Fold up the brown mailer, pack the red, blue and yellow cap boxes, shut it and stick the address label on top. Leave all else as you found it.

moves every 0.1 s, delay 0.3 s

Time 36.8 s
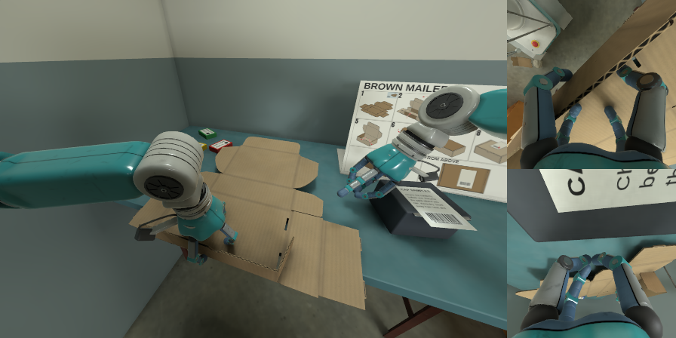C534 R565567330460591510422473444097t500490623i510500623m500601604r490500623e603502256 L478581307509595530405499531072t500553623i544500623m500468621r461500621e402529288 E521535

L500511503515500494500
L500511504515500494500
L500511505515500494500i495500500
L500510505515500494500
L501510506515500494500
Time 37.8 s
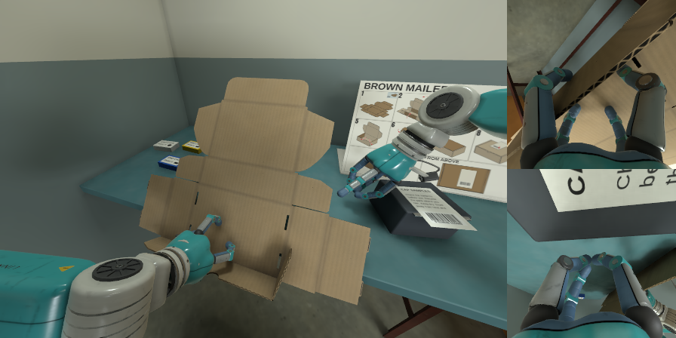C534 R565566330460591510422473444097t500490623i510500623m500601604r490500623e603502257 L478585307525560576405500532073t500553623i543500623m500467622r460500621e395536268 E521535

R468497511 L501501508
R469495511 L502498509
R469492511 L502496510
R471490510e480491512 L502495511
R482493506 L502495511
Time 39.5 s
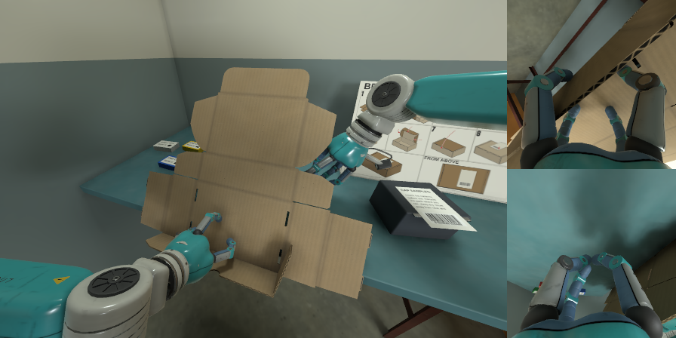C534 R544563337460591510422472444097t500490623i510500623m500601604r490500623e588499265 L478583308526556578405500532075t500553623i543500623m500466622r459500622e395536267 E521535

R496500501499500500500 L503502511
R492499501 L504504514
R486495501498496498500 L504504515
R482490501498493495500
R482483498504495491500
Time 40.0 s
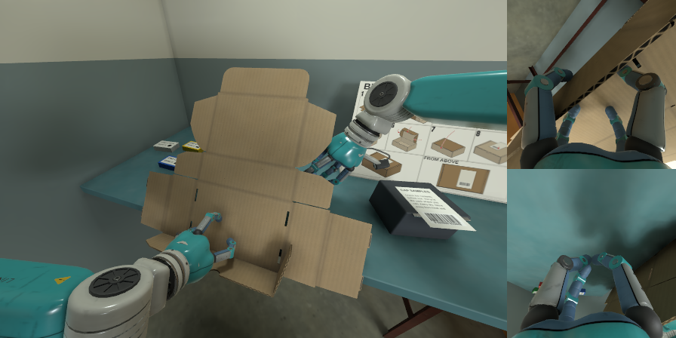C534 R541563337461592509422472444097t500490623i510500623m500601604r490500623e586499266 L478583309526556579405500531075t500554623i543500623m500465622r459500622e395536268 E521535

R484477493511498487500m500501498
R487476487516501485500m500502497
R487477482519503484500m500502497
R487481475518505484500m500504496 L504504514
R488487469516506484500m500507494 L504505513
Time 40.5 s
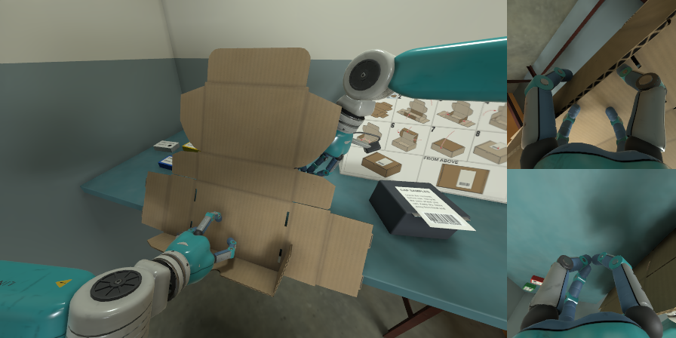C534 R534553335479595521422497438088t500490623i510500623m500592612r490500623e589492268 L478583309526554580405500531075t500554623i543500623m500465622r459500620e395536267 E521535

R488495466516505484500m500508494 L503507511
R487504466516503486500m500509494 L502509510
R487513472514501489500 L502509510
R489520479511499492500m500512492 L502508511
R491521488507498494500 L502505512
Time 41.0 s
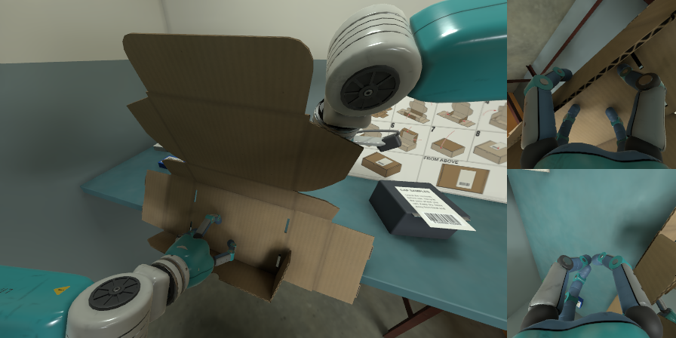C534 R529547319513582555422543454077t500490623i510500623m500580618r490500623e590488269 L478585307527553580405500533077t500554623i544500623m500464623r459500619e395537266 E521535

R494520493504499496500m500513492 Lt500499500
R498515497502499498500m500513492
R499509500
Rm500512493
Rm500511494
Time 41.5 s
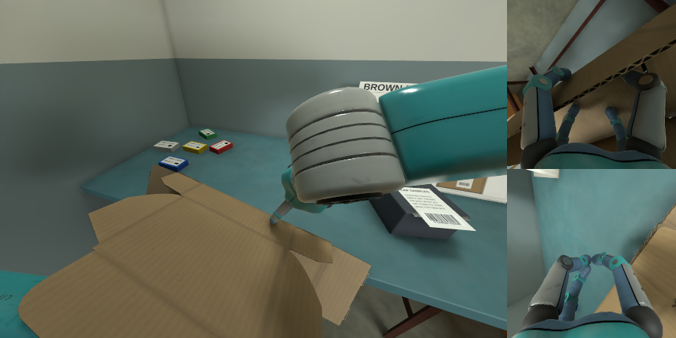C534 R527554314518575564426553458075t500490623i510500623m500578619r490500623e585494269 L478587307527554579406499533078t500554623i545500623m500464623r460500620e395537266 E521535

hold
hold
hold
R500506500500500498500
hold
R500505501
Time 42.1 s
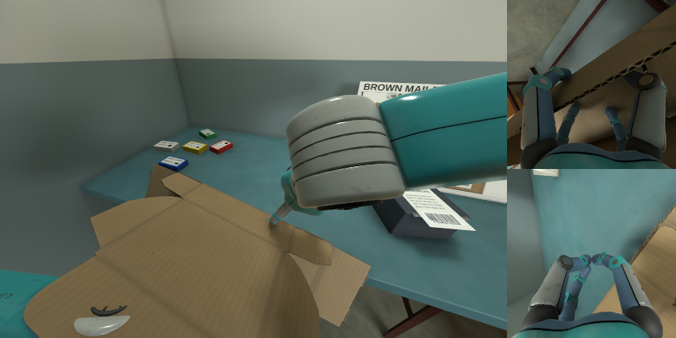C534 R527554314517575564426553458074t500490623i510500623m500578618r490500623e585494269 L478587307527555579406499533078t500555623i545500623m500464623r460500620e395537266 E521535

R502498503497500500500
R504490505494501503500
R512485510491501506500m500510494
R522484515489501508500m500508495
R531489510494504509500m500506496
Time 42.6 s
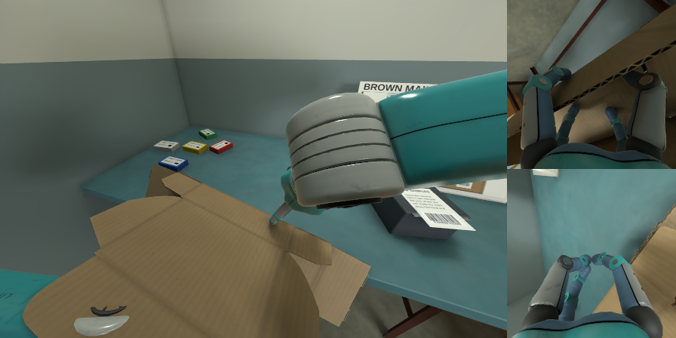C534 R527553315517577562426551457078t500490623i510500623m500582616r490500623e587492269 L478587307527555579406499534078t500555623i546500623m500463623r460500620e395537266 E521535

R536495500502510510500m500505497
R537501489509515510500m500504498
R536503484514519509500m500504497
R532505484514518508500m500504497e525517475
R526504487512515506500
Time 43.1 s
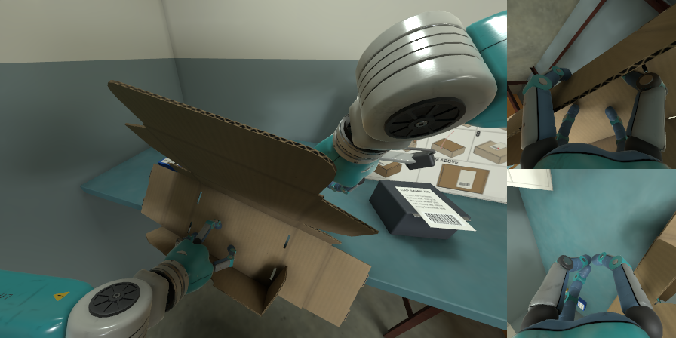C534 R541547316509583556414535462089t500490623i510500623m500593610r490500623e605491261 L478587307527555579406499533078t500555623i546500623m500463623r460500620e395537266 E521535

R516502493507509504500m500503498
hold
hold
hold
hold
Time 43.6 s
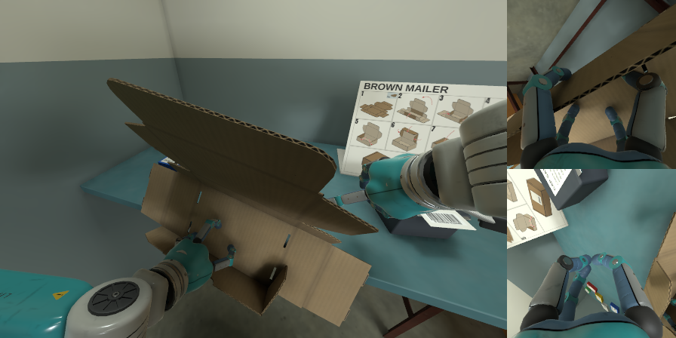C534 R555548309516571568405529493095t500490623i510500623m500599606r490500623e613497251 L478586307527555579406499533078t500555623i546500623m500463623r460500620e395537266 E521535

hold
R501501503
R501501504
hold
hold
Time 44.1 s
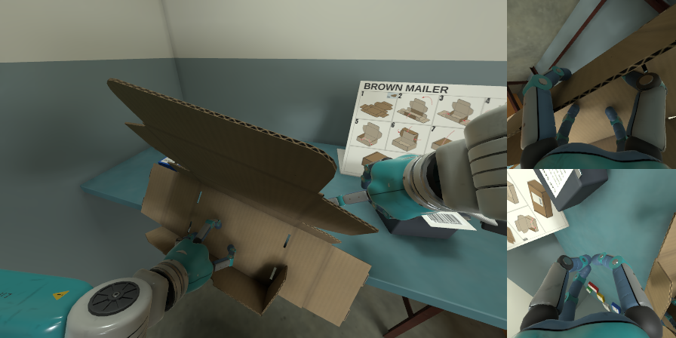C534 R555548309516571568405529492095t500490623i510500623m500599606r490500623e613497252 L478586307527555579406499533078t500555623i546500623m500463623r460500620e395537266 E521535

R499505506496494501500 L503502516
R498510510492487503500 L504503517
R497513513489482504500
R494514515488480505500
R482509520490483504500 L504503517498498499500
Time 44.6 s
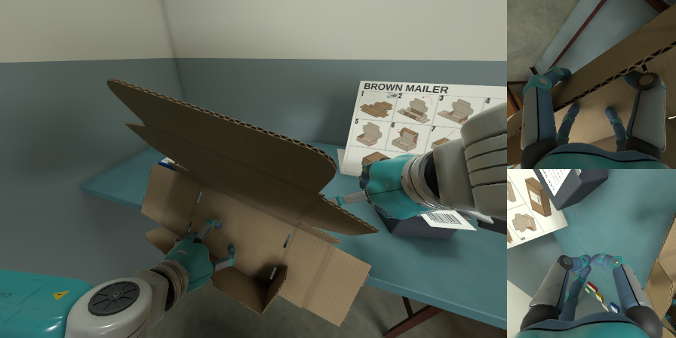C534 R554550311511574566405528485095t500490623i510500623m500599606r490500623e615495251 L478586307527555579406499533078t500555623i546500623m500463623r460500620e395537266 E521535

R468502523493488503500
R457497524496494502500
R453494524
R450492523
R451492521500500499500
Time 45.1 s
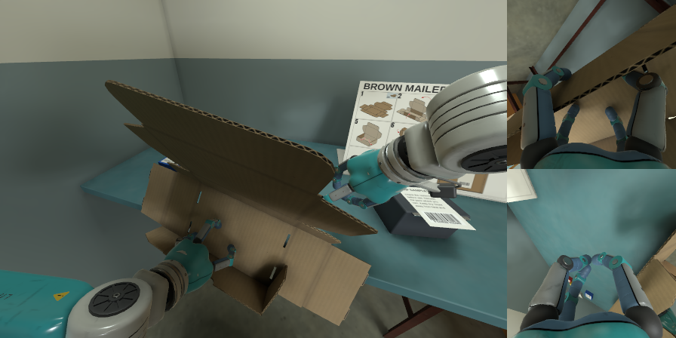C534 R542554319488584553412516454095t500490623i510500623m500599606r490500623e607490260 L478586307528554579406499533078t500555623i546500623m500464623r460500620e395537266 E521535

R458495511502501497500
R465498498504503495500
R476501484508507491500
R484502476512509487500e468503506
R487508478513506486500m500501499
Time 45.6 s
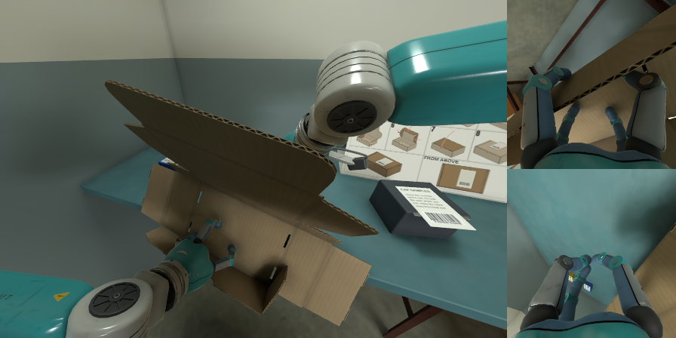C534 R515550327492583555412521456094t500490623i510500623m500598607r490500623e584491270 L478586307528554579406499533078t500555623i546500623m500463623r460500620e395537266 E521535

R488515484513503488500
R492518491509502491500m500502498
R495518496505500494500m500502497
R498514500m500503497
R500511501500499496500m500503497
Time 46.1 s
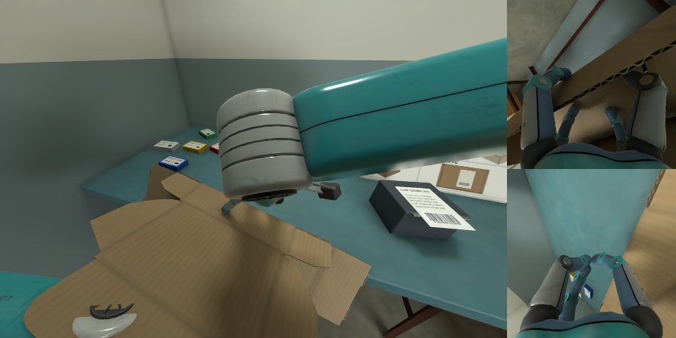C534 R508554317515568572415546474089t500490623i510500623m500593611r490500623e568495272 L478587307528554580406499533078t500555623i546500623m500463623r460500620e395537266 E521535

R502510502m500507494
hold
R503509502499501496500m500507494
R505501503497500498500m500506495
R510493505494499500500
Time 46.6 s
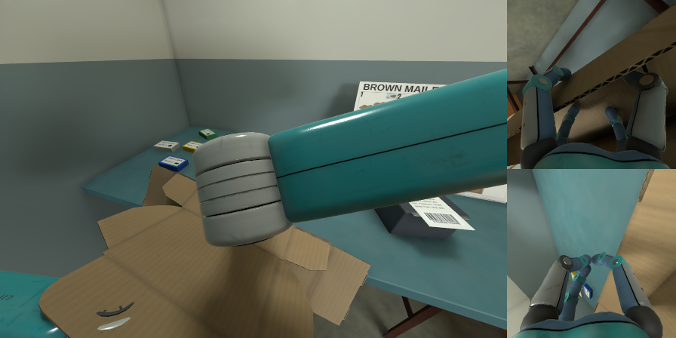C534 R507555317514567573415546474087t500490623i510500623m500591612r490500623e568496271 L478587307528554579406500533078t500555623i546500623m500463623r460500620e395537266 E521535

R523489508491498504500m500504497
R537491508490497507500m500504497
R546496504492497507500
R549501498494498505500m500503498
R550505492495498504500m500501499
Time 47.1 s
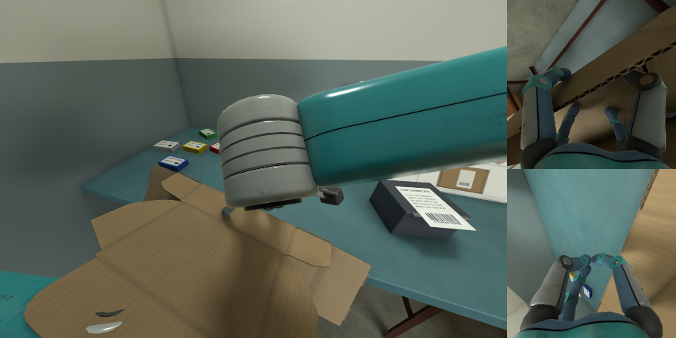C534 R516551318506576564413536466093t500490623i510500623m500597608r490500623e581492271 L478587307527554579406500533078t500555623i546500623m500463623r460500620e395537266 E521535

R551508488497499503500
R549510484501503503500m500499501
R544511482504508504500
R536512479510516506500
R526513477516522508500
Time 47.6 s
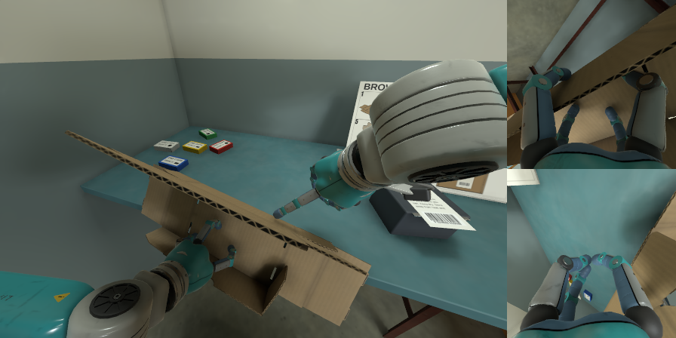C534 R540553313500580559411527463095t500490623i510500623m500599606r490500623e609490259 L478587307528554579406500533078t500555623i546500623m500463623r460500620e395537266 E521535

R519511479516523508500e507537471
R515508484513519507500e502528478
R509505493507510504500
R503502500502503501500
R501501503
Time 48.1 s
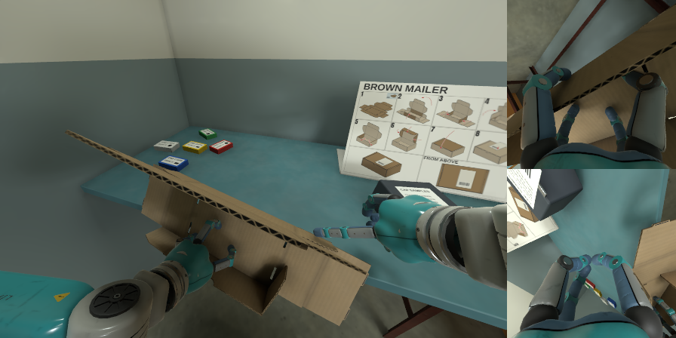C534 R557559299514564576402518503095t500490623i510500623m500598606r490500623e617506242 L478587307528554579406500533078t500555623i546500623m500463623r460500620e395537266 E521535

hold
hold
hold
hold
R501501504
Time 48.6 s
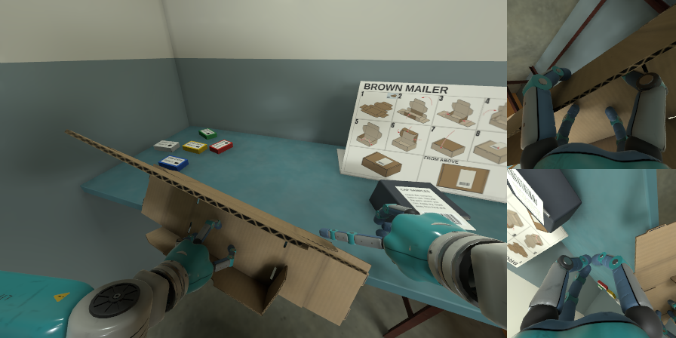C534 R558560298516562577402517506095t500490623i510500623m500598606r490500623e617507241 L478587307528554579406500533078t500555623i546500623m500463623r460500620e395537266 E521535

hold
hold
hold
R501504500505504502500
R501508498509508505500
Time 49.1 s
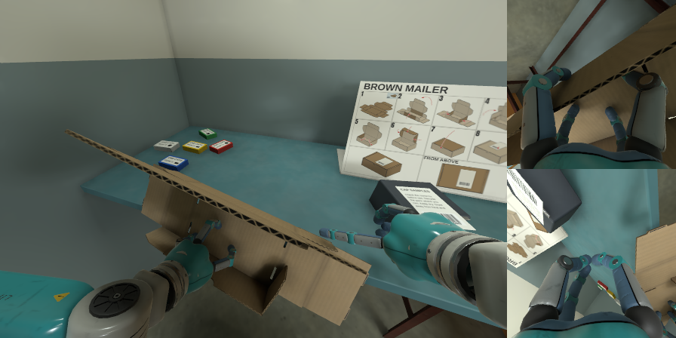C534 R558560299516562577402517506095t500490623i510500623m500598606r490500623e617507241 L478587307528554579406500533078t500555623i546500623m500463623r460500620e395537266 E521535

R498516492510509507500
R494522487508509509500
R489526483506509511500
R484526484505508512500m500499501
R478526487504508513500e478526486
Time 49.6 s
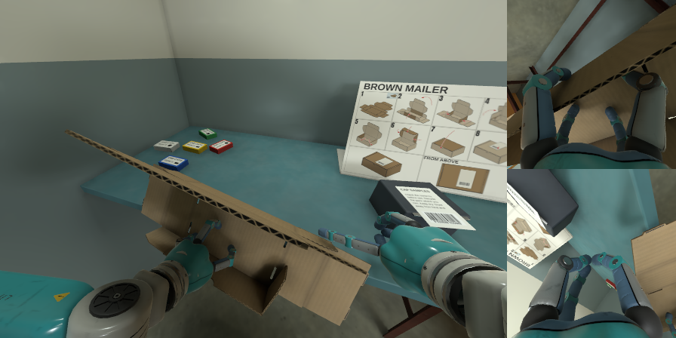C534 R557566294520553582402506521095t500490623i510500623m500598606r490500623e613518234 L478587307528554579406500533078t500555623i546500623m500463623r460500620e395537266 E521535

R473523491504508514500
R469517497504509514500m500501499
R467510502504509515500
R466503510505510517500m500501498
R468498516505510517500m500501498e467514502
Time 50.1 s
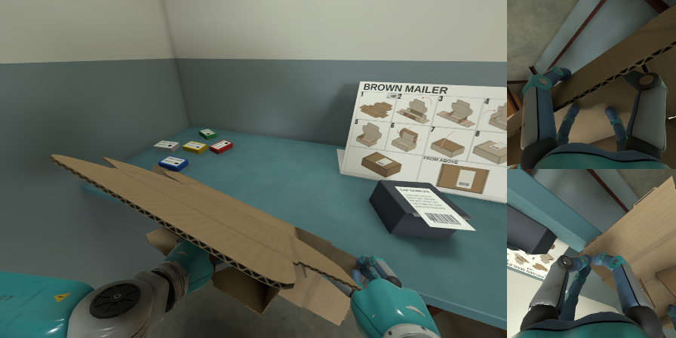C534 R544579287522550584409479536091t500490623i510500623m500595609r490500623e600533226 L478587307528554579406500533078t500555623i546500623m500463623r460500620e395537266 E521535

R476494519504509515500m500501499e474508506
R486495517503508513500m500503497e482505504
R499507503501504506500m500504497e495503496
R510519488499499498500m500504496
R521524478498495493500m500504497
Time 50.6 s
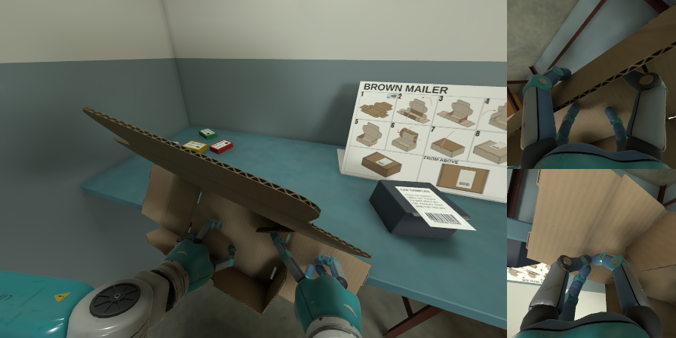C534 R529578294522549585427450548091t500490623i510500623m500595609r490500623e585540226 L478587307527554579406500533078t500555623i546500623m500463623r460500620e395537266 E521535

R529523474496493490500m500504497
R537510480494490485500m500502499e537487493
R542493491492486481500m500499501e545476505
R538474508488482479500m500499501e546464520
R529460522485478477500e541453534
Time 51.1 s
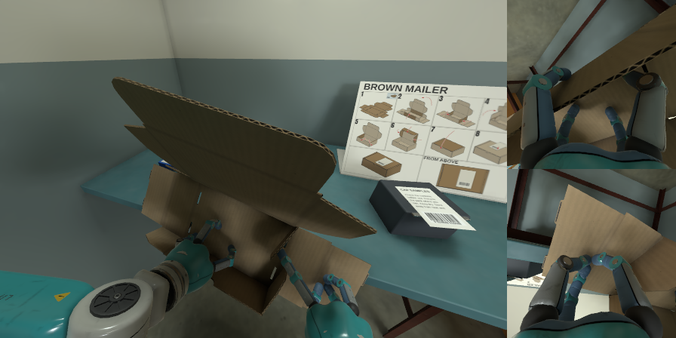C534 R541587282521550584416465542096t500490623i510500623m500600605r490500623e596538220 L478587307528554579406500533078t500555623i546500623m500463623r460500620e395537266 E521535

R524455530484476476500m500499500e535443541
R520459533483475478500
R515468540481472483500
R508478545480470490500
R500482547480472494500
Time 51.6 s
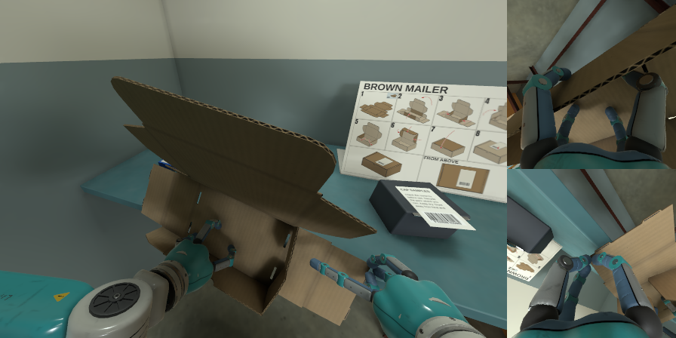C534 R557568292511565576401512505093t500490623i510500623m500597607r490500623e617510237 L478587307527554579406500533078t500555623i546500623m500463623r460500620e395537266 E521535

R491484544482476495500
R476487535489485498500
R465493522496495499500
R465498505502501496500
R471499493505504493500
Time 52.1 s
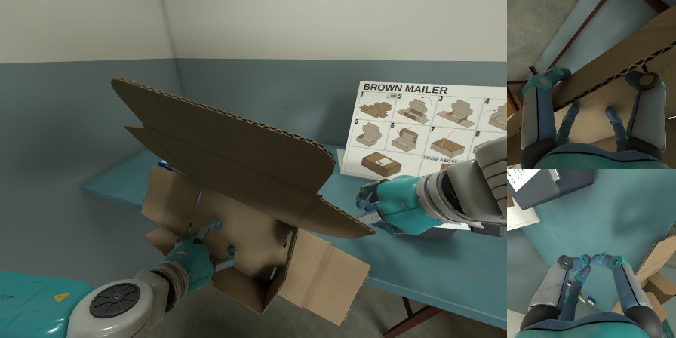C534 R555558313492584554411518457092t500490623i510500623m500595609r490500623e614480257 L478587307528554579406500533078t500555623i546500623m500463623r460500620e395537266 E521535

R480499486507506491500
R490499485508506491500m500504497e482509509
R511499494504502497500m500504497
R531500505498498503500m500504497
R545505509499496503500m500503498
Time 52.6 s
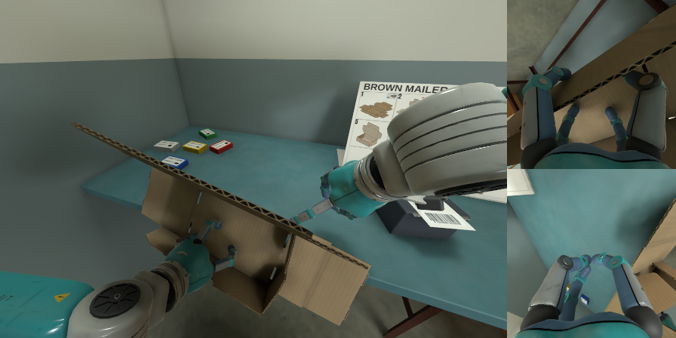C534 R539556310505579561412533464092t500490623i510500623m500595608r490500623e601485265 L478587307528554579406500533078t500555623i546500623m500463623r460500620e395537266 E521535

R548509508503495500500m500500499
R549510507505495499500m500499501
R545510506505496499500m500501498
R528507504503498499500m500504496
R510502504
